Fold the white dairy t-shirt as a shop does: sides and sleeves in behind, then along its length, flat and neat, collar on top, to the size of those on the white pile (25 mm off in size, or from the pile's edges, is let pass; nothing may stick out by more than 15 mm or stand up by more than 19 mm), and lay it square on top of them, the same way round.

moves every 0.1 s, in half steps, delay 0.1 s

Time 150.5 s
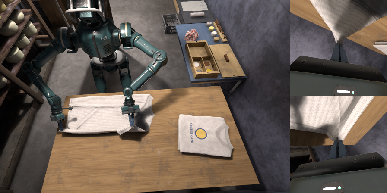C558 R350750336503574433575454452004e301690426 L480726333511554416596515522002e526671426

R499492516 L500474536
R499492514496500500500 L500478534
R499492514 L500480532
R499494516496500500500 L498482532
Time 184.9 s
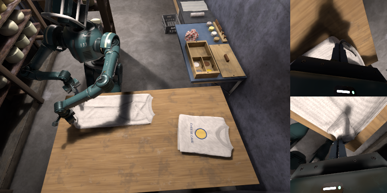C558 R365743408497600500435498424004e293698424 L372743348489599499425492566002e443671377

R549452504501500502500e546444455 L544454501502500508500
R549452504501500502500e548444461 L544454501500500508500
R550450503501500502500e553440464 L546454501500500508500
R550450503501500502500e552434468 L548454502500500508500
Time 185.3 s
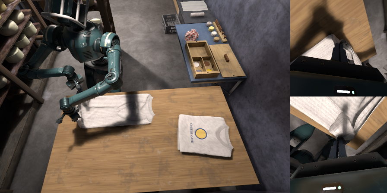C558 R376732408495600500435497424004e303686414 L382733348483598499426487566002e457666378

R550452502501500502500e553436474 L548454502500500508500
R550450503499500502500 L548454502500500506500
R549450504499500502500e556454484 L546454501500500506500e531492508
R549452504501500502500e553442488 L546454503500500508500e553488521
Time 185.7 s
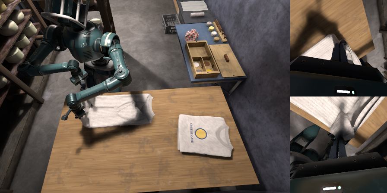C558 R387721409493600499435495424004e315673408 L392723349477597499426483566002e470662381

R548452502501500502500e552446493 L546454503500500508500
R548454502501500502500e555458496 L546456501500500508500
R546456503501500502500e552448501 L542458502500500506500
R542456504e547448504 L540460502500500506500
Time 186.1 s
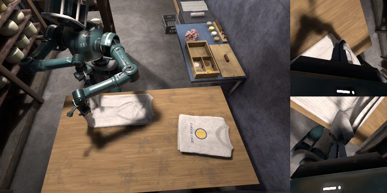C558 R397711409491600500435494424004e327662407 L402713349471596498428479566002e482660386

R540458504e543460505 L537462501500500506500
R540462502501500502500e546460509 L537464501502500506500
R537464501e542456512 L535466501502500506500
R533468502499500502500e536460513 L533468502500500506500
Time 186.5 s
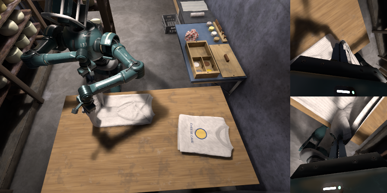C558 R406702410490599500435493424004e337651408 L410705349466594499429476566002e490659391

R530470503e533462514 L527472501
R527472501e529464515 L525476500501500504500
R525476500500500500500e526472514 L523478500501500504500
R523480500e523482510 L521480501501500504500
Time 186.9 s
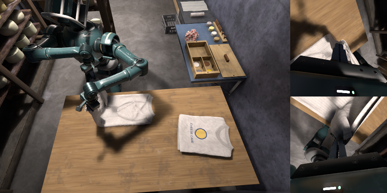C558 R413695410489599499435492424004e344643411 L416699350463593499430473566002e495658395

R517482502e521484509 L516482500
R513486501501500502500e517484510 L513486501501500502500
R508492500e512488507 L508492500
hold
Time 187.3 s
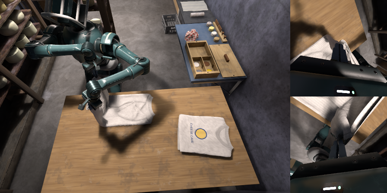C558 R416691410488599500435492424004e349639413 L420695350461592499430472566002e498658397

hold
R498500501
hold
hold
hold
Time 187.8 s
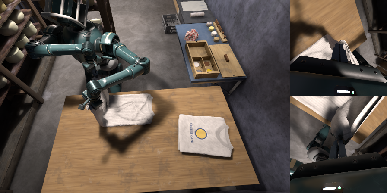C558 R417691410488599500435492424004e349638414 L420695350461592499430472566002e498658398

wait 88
L498500501
R498500501 B500501500
R496500499 L496500499 B499502500
R496500499 L496500499 B499503500
R494500500 L494500500 B499503500
R492500500 L492500500 B499504500
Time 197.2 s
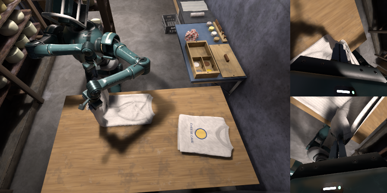C558 R417691410488599500435492424004e349638414 L420695350461592499430472566002e498658397

R489500499 L489500499 B498504500
R489500499 L489500499 B498505500
R490500501 L489500499 B498505500
R487500499 L487500499 B498506500
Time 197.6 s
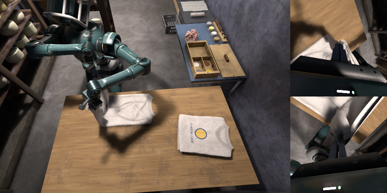C558 R416691410488599500435492424004e349638414 L420695350461592499430472566002e499657396

R485500498 L485500500 B498507500
R485500500 L485500500 B498508500
R485498500 L485500500 B497508500
R483498498 L481500499 B497508500
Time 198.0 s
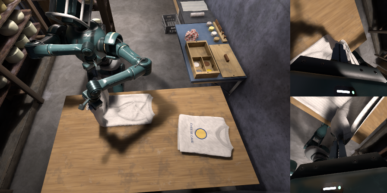C558 R417691410488599500435492424004e349638413 L420695350461592499430472566002e500657395

R481500499 L481500499 B497509500
R479500497 L479500499 B497509500
R479500497 L479500499 B497510499
R479500499 L479498499 B496511499
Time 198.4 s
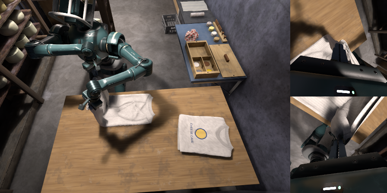C558 R416691410488599500435492424004e349638413 L420695350461592499430472566002e501656393

R477500498 L477498498 B496511500
R477500498 L477500498 B496511500
R475498498 L475500498 B496512500
R475498498 L473500499 B496513500
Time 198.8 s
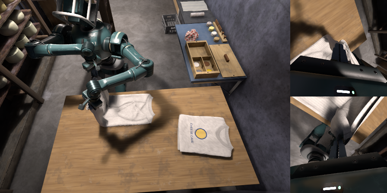C558 R416691410488599500435492424004e349638414 L420695350461592499430472566002e503656391

R475500498 L475500498 B496513500
R472500497 L473500499 B496513500
R470500497 L471500499 B495513500
R470500497 L470500497 B495514500
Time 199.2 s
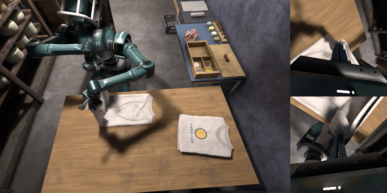C558 R416691410488599500435492424004e349638414 L420695350461592499430472566002e504655389

R471500499 L470498497499498502500 B495515499
R470498497 L470500497 B495515499
R468498496 L469500500 B495515500
R468500498 L468500498 B495515500
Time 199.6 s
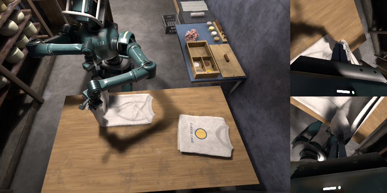C558 R417691410488599500435492424004e349639416 L420695350461592498430472566002e506655387

R468500498 L468500498 B495515500
R468500496 L468500498 B495515500
R467500498 L467500498 B495516500
R467500498 L465500499e469490492 B494516499
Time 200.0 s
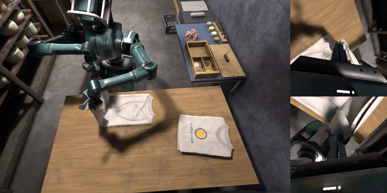C558 R416691410488599500435492424004e349639418 L420695350461592498430472566002e507654385

R466498497 L467500498 B494516499
R466498497 L467498498 B495516500
R466500497 L466500497 B495517500
R466500497 L466500497 B494517500
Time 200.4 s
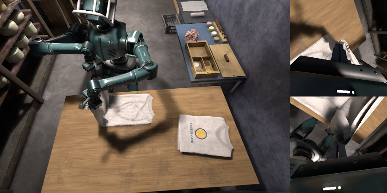C558 R416691410488599500435492425004e349640421 L419695350461592498430472566002e508653384

R465500499 L467500498 B494517500
R465500499 L465500499 B494516500
R466500497 L464500497 B495516500
R466500497 L466500497 B495517500
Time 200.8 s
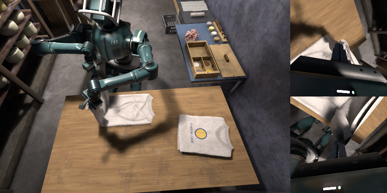C558 R416691410488599500435492425004e350642424 L419695350461592498430472566002e508652383

R466500497 L467500498 B495517499
R467498498 L467500498 B494516499
R465498499 L465500499 B494516500
R464500497 L467500499 B494516500
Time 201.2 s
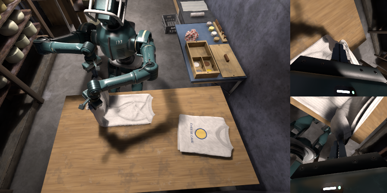C558 R416691410488599500435492425004e351643428 L419695350461592498430472566002e508652383

R468500496 L468498498 B495516500
R468500496 L466500497 B495516500
R468500498 L467500499 B495516500
R468500498 L468500498 B495515499
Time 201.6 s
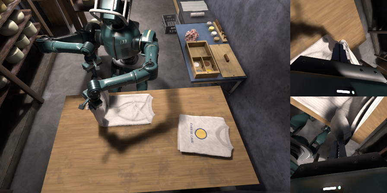C558 R416691410488599500435492425004e353645432 L419695350461592498430472566002e508652383

R468498498 L470498498 B495515499
R468500498 L468500498 B495515500
R470500498 L468500498 B495515500
R470500498 L470500498 B495514500
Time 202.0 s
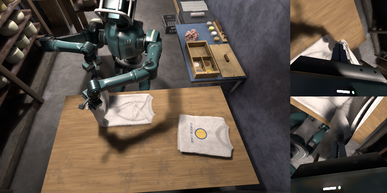C558 R416691410488599500435492425004e354647437 L419695350461592498430472566002e508653384

R470500498 L471500499 B495514500
R470500498 L473500499 B495513500
R472498497498498501500 L473500499 B495513500
R473498499 L473500499 B496513500
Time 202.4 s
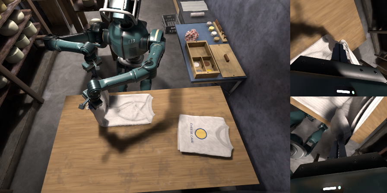C558 R416691410488599500435492425004e357649442 L420695350461592498430472566002e507653386

R475500498500500500500 L475500498 B496513500
R477500498 L476500496 B496512499
R477500498 L477500498 B496511499
R477500498e487496520 L475500500500500500500 B497511500
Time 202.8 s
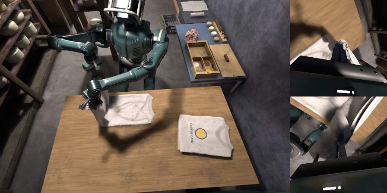C558 R417691410488599500435492425004e359650446 L420695350461592498430472566002e506654388

R477500498e490498517 L477500498 B497511500
R481498499 L481500497 B496510500
R481500499 L481500499 B496509500
R481500499 L482500501 B497509500
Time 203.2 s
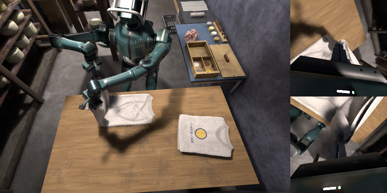C558 R417691410488599500435492425004e361650450 L420695350461592498430472566002e504655391

R481500499 L483500498 B498508500
R483500498 L484500496 B498508500
R485500500 L483500498 B497507500
R487500499 L485500500 B497507500
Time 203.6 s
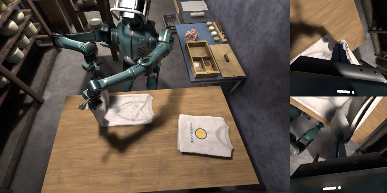C558 R416691410488599500435492425004e363652452 L420695350461592498430472566002e502655394

R487500499 L488500501 B498506500
R489500499 L489500499 B499505500
R491500498 L491500498 B499504500
R492500500 L492500500 B498504500
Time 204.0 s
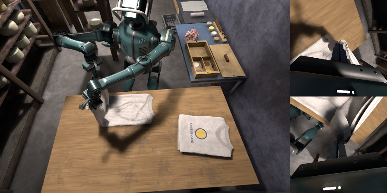C558 R417691410488599500435492425004e365652454 L420695350461592498430472566002e499656397

R492498500 L492500500 B498504500
R494498500 L494500500 B499503500
R496500499 B500502500
L498502499 B500501500
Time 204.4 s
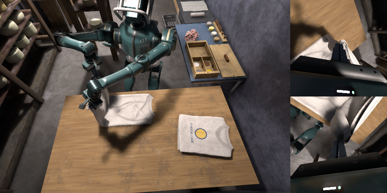C558 R417691411488599500435492425004e366653456 L420695350461592498430472566002e497657401

R498500501 L498500499 B500501500
hold
hold
L500500500
